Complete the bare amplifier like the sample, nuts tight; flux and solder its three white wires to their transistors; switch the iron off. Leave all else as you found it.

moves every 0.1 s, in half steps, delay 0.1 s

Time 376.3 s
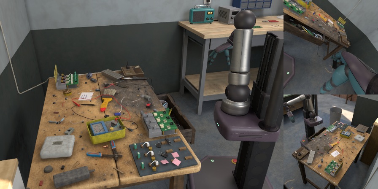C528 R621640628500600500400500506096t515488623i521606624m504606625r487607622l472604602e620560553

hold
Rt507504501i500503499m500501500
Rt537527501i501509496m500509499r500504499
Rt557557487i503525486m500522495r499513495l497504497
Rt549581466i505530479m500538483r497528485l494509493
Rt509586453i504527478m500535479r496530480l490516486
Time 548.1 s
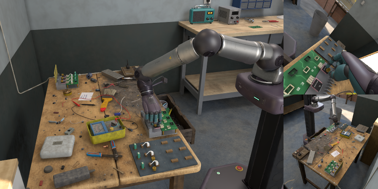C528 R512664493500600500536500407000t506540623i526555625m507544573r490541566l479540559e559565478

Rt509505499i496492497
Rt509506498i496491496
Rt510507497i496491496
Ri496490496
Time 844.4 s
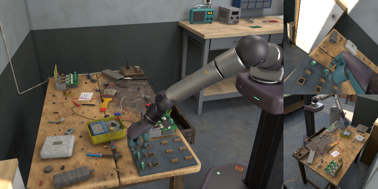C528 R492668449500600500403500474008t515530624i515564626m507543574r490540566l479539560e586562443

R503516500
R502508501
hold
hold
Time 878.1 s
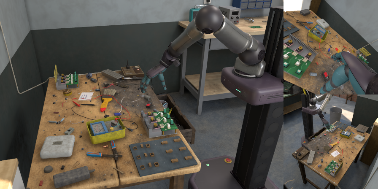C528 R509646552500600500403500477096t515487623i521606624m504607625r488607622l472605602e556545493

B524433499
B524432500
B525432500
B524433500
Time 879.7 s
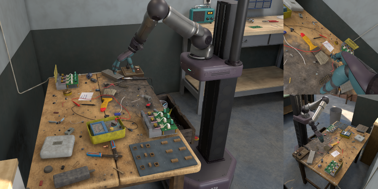C528 R469646610500600500403500478096t515487623i521606624m504607625r488607622l472605602e516545551

hold
hold
hold
R506498508499508502500t500509502i500494501m500495500r500495500l500496502
R511498518499518502500t500517502i500485501m500488500r500488500l501491505
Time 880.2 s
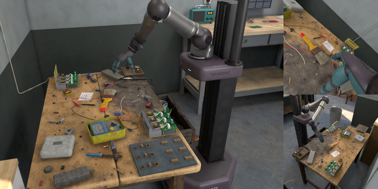C528 R469646611500600500402500478096t515489623i521604625m504605625r488606622l472604603e516545551

R521498534499538504500t500515501i500486501m500488500
R530500552498556509500t500510500i500489500m500488500r500489499l500494503
R541502569498576512500t500509500i500489500m500488500r500489500l500492503e506502487
R551506583498592514500t500511500i500489500m500488500r500488500l500490503e506510481
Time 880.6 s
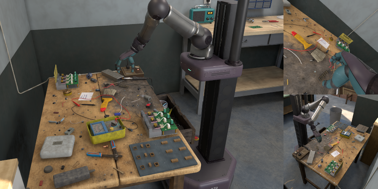C528 R472646616497600500400497498069t515505625i521588626m504591625r488592621l472595607e517544551

R556510592500604513500t500510500i500489500m500488500r500488500l500490502e504520474
R560516596501610514500t500509500i500488500m500488500r500488500l500487500e501528472
R560524599504612514500t500509500i500489500m500488500r500488500l500489500e495540469
R559534597507612514500t500509500i500494500m500495500r500493500l500490499e488550471
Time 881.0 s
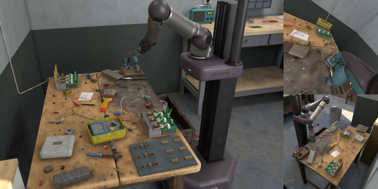C528 R479648629490599502414490549041t515517625i521573626m504575626r488576622l472579610e517546548

R557542593510608513500t500503500i500497500m500495500r500495500l500496500e481558476
R551548585508602512500t500504500r500497500l500496500e475562486
R544552572508586509500t500504499i500497499m500497499e471564494
R534554555508568506500t500502500i500499500m500499500e470564501
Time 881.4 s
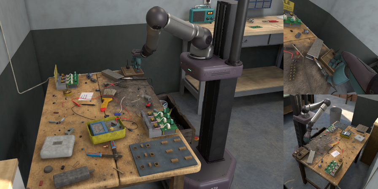C528 R489655645487598514460482590028t515525625i521567625m504568625r488569622l472571609e514556545

R523552538506544502500t500501500
R513546522504526501500i500501500
R507536511
R503526505
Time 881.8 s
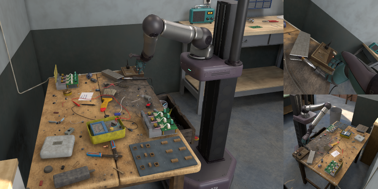C528 R491662650489598519478479595027t515526625i521567625m504568626r488569622l472571609e511563545

hold
hold
hold
hold
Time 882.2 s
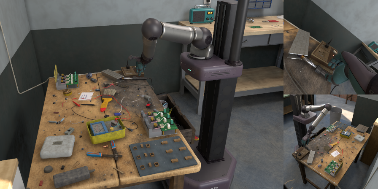C528 R491664650489598519479479596027t515526625i521568625m504568626r488569622l472571609e509567545

hold
hold
R501500498
hold
hold
hold
R502500501
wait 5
R502506501
R502512501
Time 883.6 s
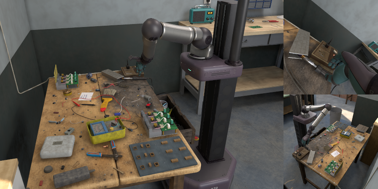C528 R491665650489598519479479596027t515526625i521568625m504568626r488569622l472571609e509567545

R502526501499502502500
R502534501499504502500
R502540504
R502538504
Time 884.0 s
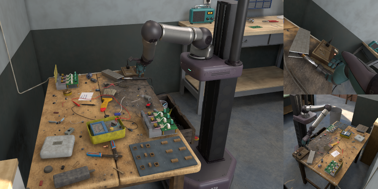C528 R491668650489598519480479596027t515526625i521568625m504568626r488569622l472571609e508572544

R502532507
R502524507
R501518508
R500512506
